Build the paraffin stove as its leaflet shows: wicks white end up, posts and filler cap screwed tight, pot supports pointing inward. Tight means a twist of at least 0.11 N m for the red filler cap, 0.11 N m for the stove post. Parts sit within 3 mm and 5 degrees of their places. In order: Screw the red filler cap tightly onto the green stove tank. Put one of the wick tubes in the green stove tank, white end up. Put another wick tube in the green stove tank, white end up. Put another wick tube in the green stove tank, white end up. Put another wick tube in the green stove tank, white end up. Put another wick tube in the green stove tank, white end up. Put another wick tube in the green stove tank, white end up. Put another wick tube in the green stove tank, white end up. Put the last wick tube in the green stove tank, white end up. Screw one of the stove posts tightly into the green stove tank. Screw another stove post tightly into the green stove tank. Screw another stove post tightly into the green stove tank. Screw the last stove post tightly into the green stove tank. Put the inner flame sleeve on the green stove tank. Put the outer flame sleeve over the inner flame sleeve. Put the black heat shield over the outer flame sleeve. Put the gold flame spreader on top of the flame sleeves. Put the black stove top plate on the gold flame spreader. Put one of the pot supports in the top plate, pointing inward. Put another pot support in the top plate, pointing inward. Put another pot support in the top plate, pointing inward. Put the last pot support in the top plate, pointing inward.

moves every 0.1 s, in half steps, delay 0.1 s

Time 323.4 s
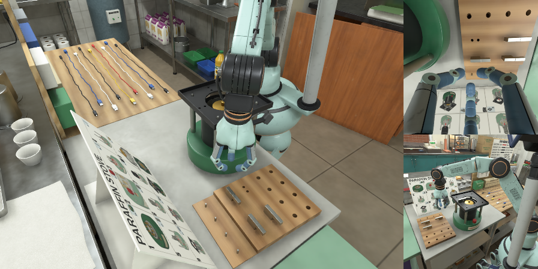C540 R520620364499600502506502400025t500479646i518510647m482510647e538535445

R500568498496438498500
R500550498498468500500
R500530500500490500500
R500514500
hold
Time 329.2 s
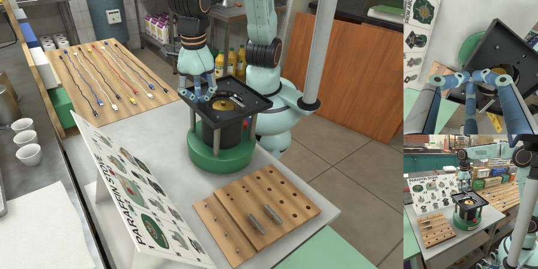C540 R498593402506600505583493555006t500490644i510506644m490506644e537518474

R500510500
R500506500
hold
hold
Rt500503499i486495492m514495492
Rt500501500i495499498m505499498
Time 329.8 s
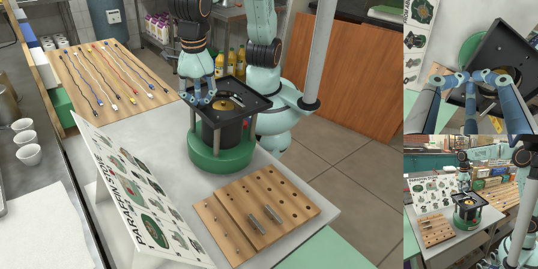C540 R498595402506600505583492555006t500490644i510506644m490506644e537518474

R500498500t500499500i501501500m499501500
R500494500t500497500i502502500m498502500
R500488500
R502480496
R511470481500498500500t500499500m499500500
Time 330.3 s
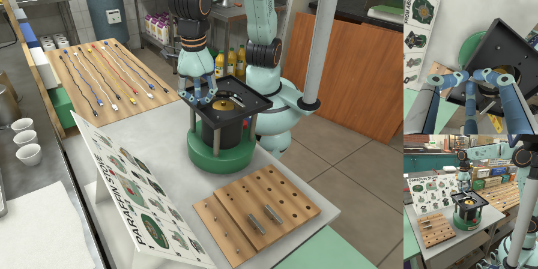C540 R498593402506600505583493555012t500487644i512507644m488507645e537518474

R525464458500496500500t500497501i502501501m498501501
R541480427498490502500t500496502i503502502m497502502
R555500402498486502500t500494502i505503502m495503502
R562518388498482500500
R562528388496480500500
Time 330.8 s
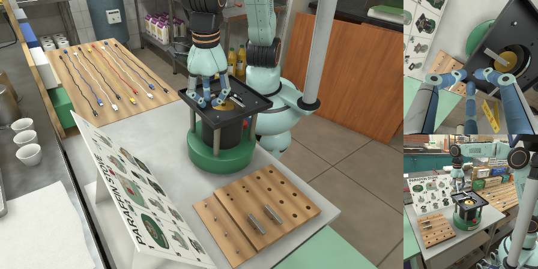C540 R508588384504600505578494562021t500481646i516509646m484509646e537524460

R560536394496478502500
R559546396496478502500t500499500i501501500
R557560400494478502500
R551574407494478502500
R543588423496478502500
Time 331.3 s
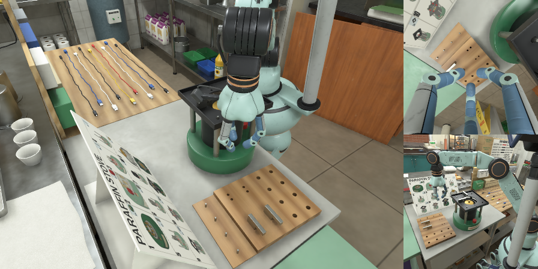C540 R523599359502600503566496575025t500479647i518510646m482510647e540537442

R537602434496480502500
R525608454496482502500
R516606469496486502500
R507590482496490500500
R503568492
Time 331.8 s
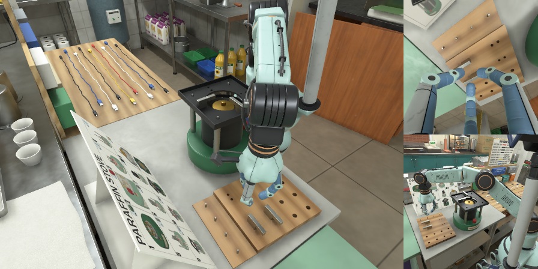C540 R532625343500600501552499586026t500479647i518511646m482510647e543552428

R500544498
R500526500
R500512500500500502500
hold
hold
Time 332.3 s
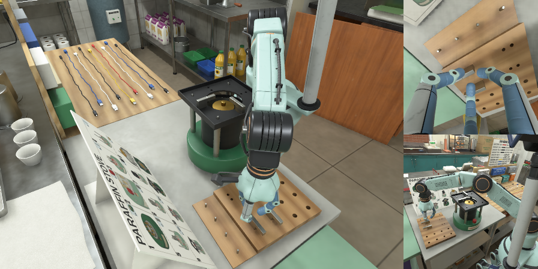C540 R532636342500600500550500587026t500479647i518511646m482510647e543555426

hold
R500510502
R502522504500502500500t500504500i496498500m503498500
R502528504t500504499i495497498m505497498
R500526502t500503500i497498500m503498500
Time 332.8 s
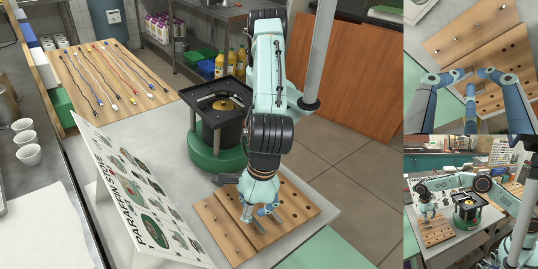C540 R532638342500600500550500586025t500480647i518510646m483510647e543555426

R500516500t500505498i495497497m506496497
R500506500t500499501i501501501m499501501
Rt500505498i495497497m506497497
Rt500503501i499499502m502499502
hold
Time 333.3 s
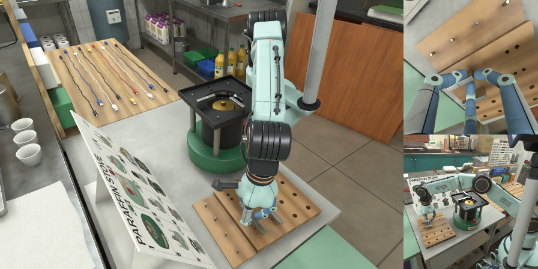C540 R532642343500600500551500586012t500485645i512507644m489507645e543556425

Rt500497501i499500502m496502501
Ri496498501m497501500
hold
Ri495497500
hold
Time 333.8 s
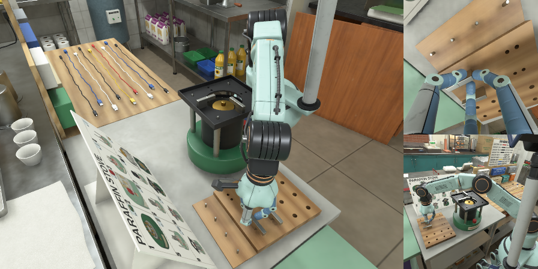C540 R532642343500600500551500586013t500483647i509506648m486508647e543556425

Rt500506497i492495495m508496496
Rt500512495i487492490m515492492
Rt500515493i483490487m518489489
Rt500508496i492496494m509493494
Ri493496496
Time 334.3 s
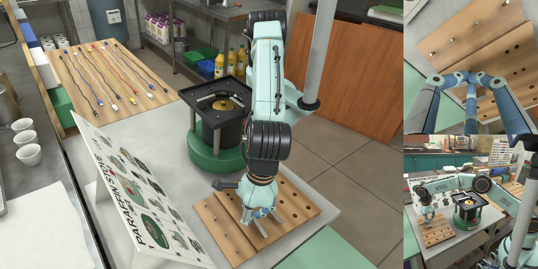C540 R532642343500600500551500586001t500487645i502501643m492507644e543556425

Rt500508496
Ri493496495m508492494
Rt500509496i492496495m509491494
Ri491495494
R500494500t500510495
R500488500m510490493
R500480500
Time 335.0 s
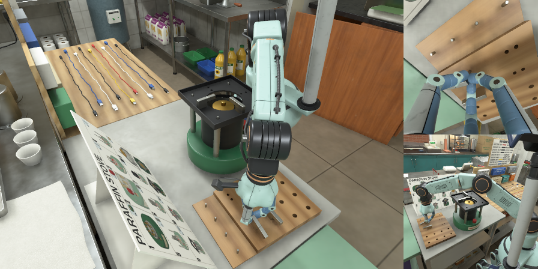C540 R532641343500600500551500586001t500487645i502501643m491506645e543556425

R500470500t500511494m511490492
R500446502500504500500m511489492
R502422506500510500500
R501398520498526500500t500512494i491495494m512489491
R501382538500540500500m512488491
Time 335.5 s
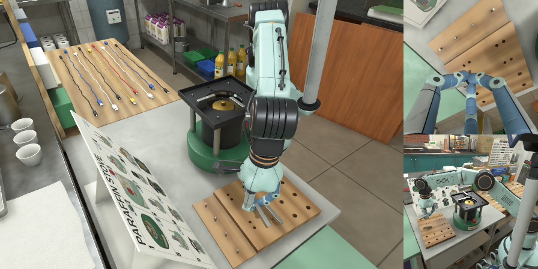C540 R532627344500600500556501583001t500487645i502501643m491506645e543552428

R502380558500548502500t500512493i490495493m513488490
R503386576498556502500
R505400595498560502500
R505414605500562502500
R506426615498566502500
